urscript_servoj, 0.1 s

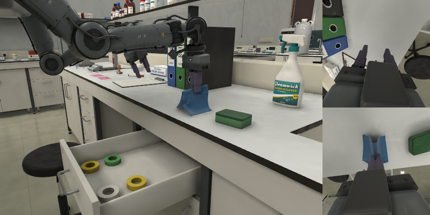R joints 38 -8 -16 62 31 -98 -29, 630 -119 341, 7 2 -100, 28 -96 0, 4. L joints 7 2 0 110 -33 -97 -42, 515 231 363, 37 10 -92, -89 -24 -39, 49. Torso joints 556. Base. Camera 265 -859 505, 29 92 -28, 95 -30 -2
servoj([0.6671, -0.1344, -0.2805, 1.0853, 0.5404, -1.7088, -0.5110]) # right
rq_move(245) # right
servoj([0.1282, 0.0360, -0.0053, 1.9250, -0.5790, -1.6896, -0.7405]) # left
rq_move(121) # left
set_torso([0.556])
set_base([0.000, 0.000, 0.0000])

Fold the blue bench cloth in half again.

servoj([0.6746, -0.0907, -0.2667, 1.1568, 0.5316, -1.7664, -0.5321]) # right
rq_move(241) # right
servoj([0.1276, 0.0370, -0.0060, 1.9254, -0.5790, -1.6897, -0.7397]) # left
set_base([0.000, 0.000, 0.0001])
